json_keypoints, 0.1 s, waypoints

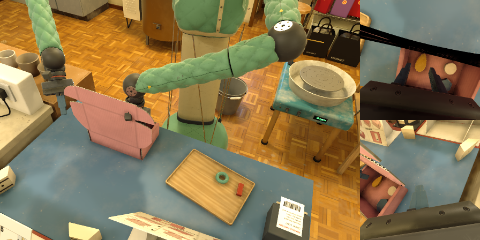R 661 -532 142, 65 29 -70, 41 -91 0, 0. L 684 -250 94, 17 -5 -98, -26 -97 0, 47. Camera 1379 -35 888, -71 -4 -71, -11 99 5
{"right": {"points": [583.6, -567.5, 226.2, 657.2, -523.1, 141.8, 665.5, -541.3, 141.8]}, "left": {"points": [663.5, -244.8, 211.8, 675.2, -282.9, 93.7, 692.6, -218.1, 93.7]}}

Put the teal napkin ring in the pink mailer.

{"right": {"points": [583.7, -566.7, 226.0, 657.2, -522.5, 141.6, 665.5, -540.7, 141.7]}, "left": {"points": [671.5, -227.4, 236.1, 682.6, -265.2, 117.9, 700.1, -200.4, 117.9]}}
